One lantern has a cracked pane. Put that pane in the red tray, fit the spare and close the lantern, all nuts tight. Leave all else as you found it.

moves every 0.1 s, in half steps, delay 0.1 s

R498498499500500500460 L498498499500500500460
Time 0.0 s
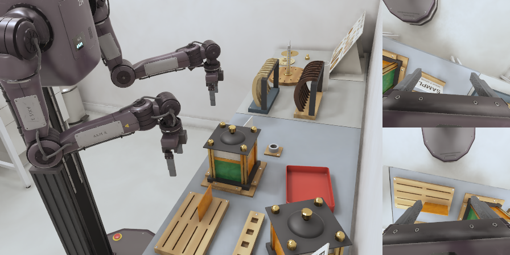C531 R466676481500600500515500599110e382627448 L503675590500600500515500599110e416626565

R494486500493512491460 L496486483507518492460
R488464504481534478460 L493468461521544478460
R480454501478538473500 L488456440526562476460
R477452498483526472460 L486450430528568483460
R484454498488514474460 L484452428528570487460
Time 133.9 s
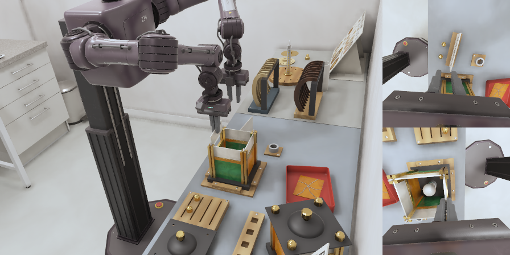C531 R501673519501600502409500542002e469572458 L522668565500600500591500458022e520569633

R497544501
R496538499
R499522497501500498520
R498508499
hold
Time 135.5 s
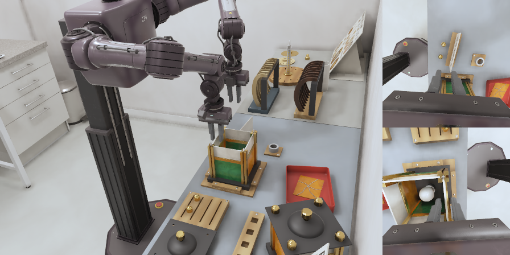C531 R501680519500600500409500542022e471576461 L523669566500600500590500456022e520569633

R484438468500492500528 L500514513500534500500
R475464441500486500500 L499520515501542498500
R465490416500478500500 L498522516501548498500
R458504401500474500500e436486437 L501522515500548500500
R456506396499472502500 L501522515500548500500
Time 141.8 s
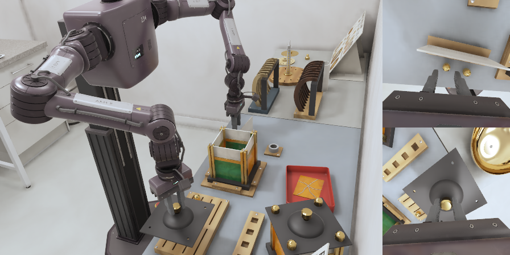C531 R468676432500600500418500442026e400578425 L524708578500600500458500409036e518589635

R551436575e562476500
R559458586e584468504
R562476592e596466511
R565486595e604464520
R562490596e605470529
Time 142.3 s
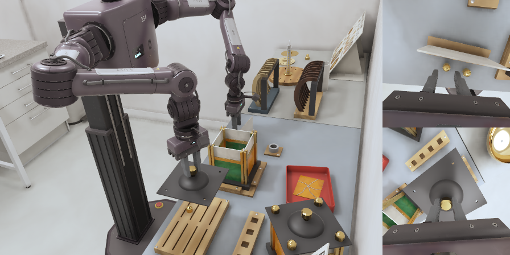C531 R481661450500600500418500442026e418570426 L524708578500600500458500409036e519589635

R561490593e602482536
R558492596e596492540
R553494597e594492550
R550494600e591482560
R547494601e586484567
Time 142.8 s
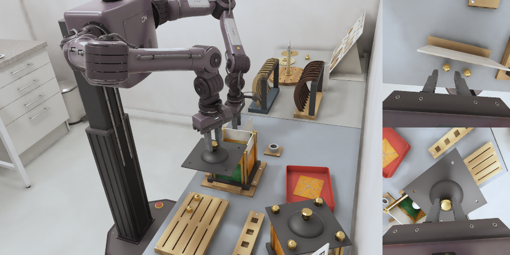C531 R499660479500600500418500442026e445565437 L524708578500600500458500409036e518590635

R546496600e580496571
R544498600e573508572
R537498589e560508567
R531500571e547510558
R520514544e531512542
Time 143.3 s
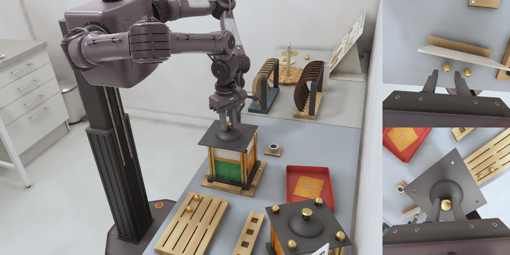C531 R512660507500600500418500442026e466563456 L525708579500600500458500409036e518590635

R506524519
R499516504
hold
hold
hold
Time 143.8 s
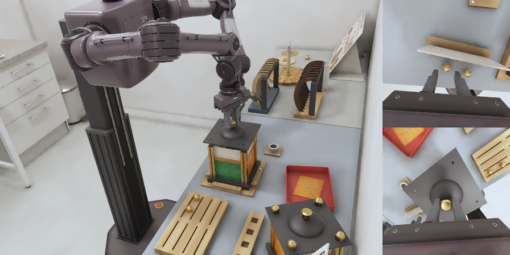C531 R515664513500600500418500442026e470566462 L524708578500600500458500409036e518590635

hold
hold
R497496497 L496498499
R495496496
hold
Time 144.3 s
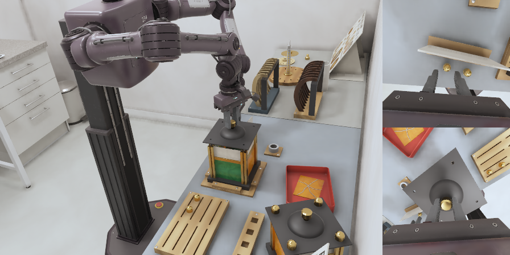C531 R515664513500600500418500442026e470566462 L524708579500600500458500409036e518590635

hold
hold
R496498499
R496502499
R496506499
R496506499
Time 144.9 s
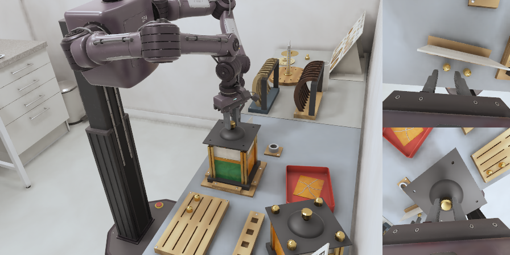C531 R515665513500600500418500442026e470566461 L524708578500600500458500409036e518590635

R496506499
R498506499
R498504499
R496504499
R496506500
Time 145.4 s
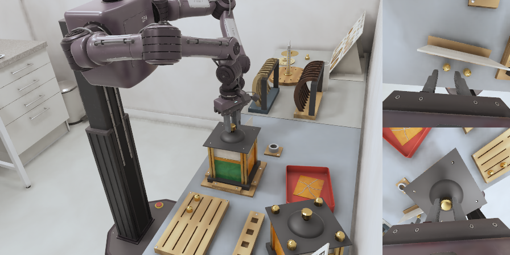C531 R515668513500600500418500442026e470568462 L524708578500600500458500409036e518590635

R496506499
R498502499
hold
R496498500
hold
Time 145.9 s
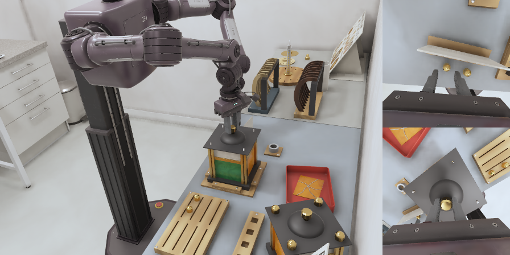C531 R515669513500600500418500442026e471569462 L524708578500600500458500409036e518590635

hold
R496500499500502500519
hold
R496500499500500500500
hold
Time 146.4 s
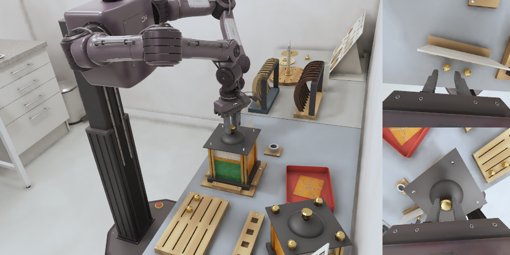C531 R515669513500600500418500443026e471569462 L524708578500600500458500409036e518590635

hold
hold
hold
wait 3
R498490499
R498466499
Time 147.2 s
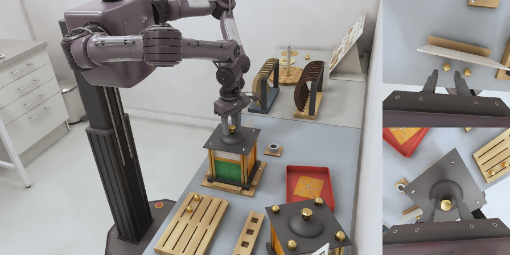C531 R515669513500600500418500443045e471569462 L524708578500600500458500409036e518590635

R494446493
R479444481500496500500
R463456463500490500491
R447482442500486500500
R433502428500482500500e442490438
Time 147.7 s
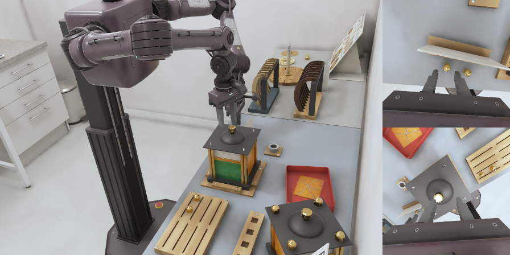C531 R510657507500600500421500439045e466563456 L524708579500600500458500409036e518590635

R427510421500480500500e434494437
R424510418500480500500e424498435
R424510418500480500500e416502439
R424512418500478500500e410506445
R424518418499478502500e409508453
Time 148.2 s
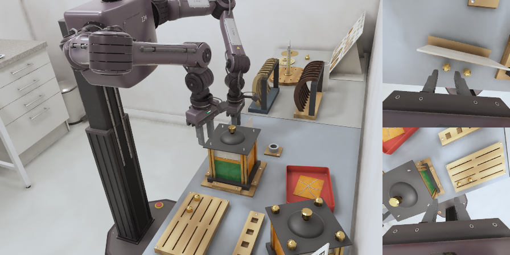C531 R490660484501600500434501424036e445561437 L524708578500600500458500409036e518589635

R427528421499480502500 L498498499
R436548431500480500500
R448572444500482500500e441552476
R467592464500484500500e474568488
R481604482498488499500e506564496
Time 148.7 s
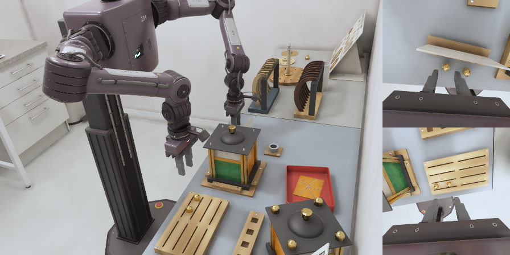C531 R474672467500600501449501414036e422569427 L524708578500600500458500409036e519589635

R493604495498490499500e523560502 Le501498496
R499596502500492500500e527560508
R497580501500494500500
R499552502499496497500
R499522502
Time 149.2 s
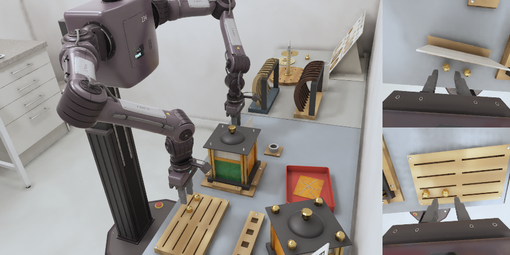C531 R472701464499600500457500410036e425585427 L524708578500600500458500409036e519590635

hold
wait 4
R499500502
hold
R499498502
hold
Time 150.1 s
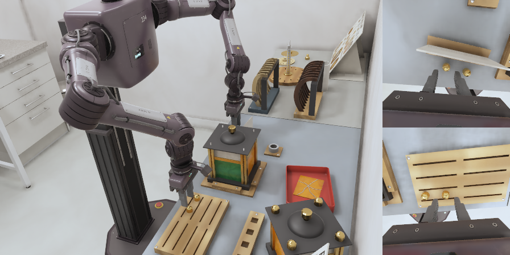C531 R472702464500600500458500409036e426587428 L524708578500600500458500409036e519590635

hold
R499522502 L497522501
R500546504 L497546501
R499550504 L497552501
R499540502 L500542500
R497522501 L497522501
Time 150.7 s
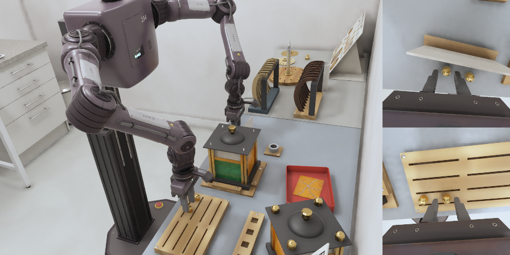C531 R472709465500600500458500409036e429591429 L524714578500600500458500409036e519594632

R497506501 L497504501
hold
R498498499500500500464 L497498501500498500464
hold
hold
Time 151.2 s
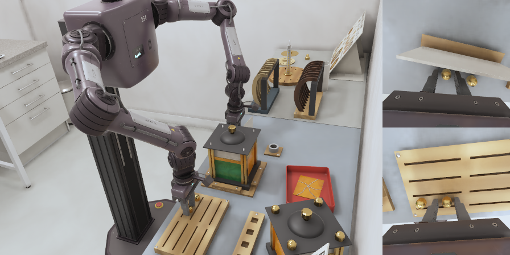C531 R472713465500600500458500409036e430593430 L524719578500600500459500409036e519596631

hold
hold
hold
hold
hold
